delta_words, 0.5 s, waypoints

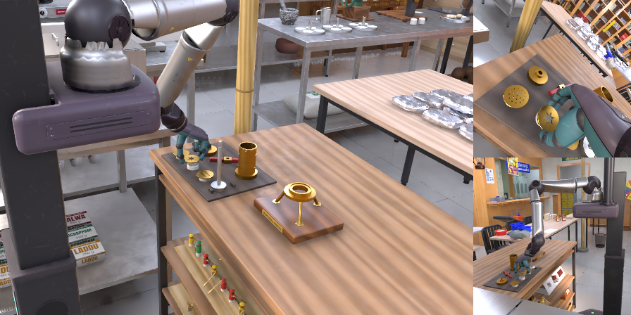R -105 703 1369, 0 100 0, 81 0 58, 47, tips 15 14 124, 24 76 125, 6 76 125, -10 41 61, -21 40 56. Base. Camera 750, 2 45 89, 100 -5 0

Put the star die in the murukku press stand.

R right 32 up 116 near 26 tipaway 0 close 15t500505500i500497500m500498499r500500500l500500500 B500500500
